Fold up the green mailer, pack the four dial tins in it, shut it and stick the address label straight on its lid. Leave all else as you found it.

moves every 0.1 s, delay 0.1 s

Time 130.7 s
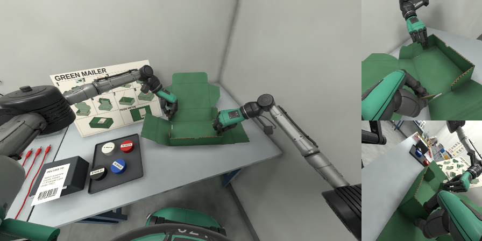C548 R545617339483597516402484493000t518539623i522551626m505550624r490540560l482532570e596581257 L484609359494598481400493498000t515461624i524450625m507448624r490460559l479460553e418547303 E508542

L503508488518500501500r500499498l500499498
L502509487519500501500
L501511487520501501500
L502511487520501501500r500499499
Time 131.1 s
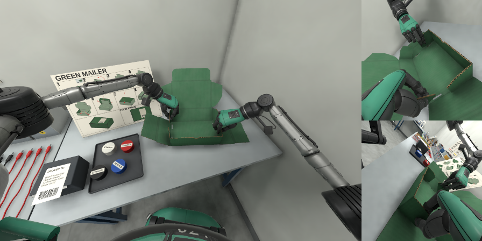C548 R545617339483597516402484493000t518540623i522551626m505549624r490540560l482532570e596581257 L486611355493600505400493496000t516461624i524450625m507449624r490458557l478459551e406545299 E508542

L501513487519500501500
L500514488519500501500
L500515489519500501500
R501505500500500500500 L500516489518501501500
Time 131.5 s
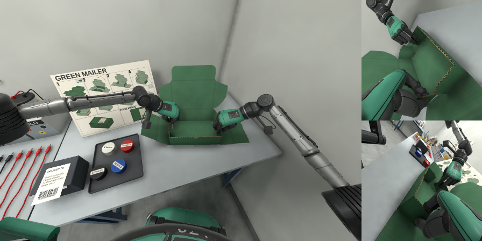C548 R545617339483597516402484493000t518540623i522552626m505549624r490540560l482532570e596581257 L486614351491593534400493494000t516461624i524450626m507449624r490458556l478459551e398544293 E508542

R501505501494500500500 L500516491514501500500
R501505501487501501500 L500513494510500500500e495509493
R501505501489501501500 L500509497505500501500m498514492r499499500
hold
